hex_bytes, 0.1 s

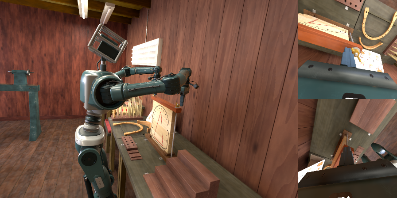R 235 221 1037, 0 100 0, -50 0 -87, 0. L 78 221 1412, 0 100 0, -46 -1 89, 0. Base. Camera 653, 2 19 98, 100 -8 0

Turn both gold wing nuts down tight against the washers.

7638328067F7808772FFF83C8958077FB7FB728FF7800800800
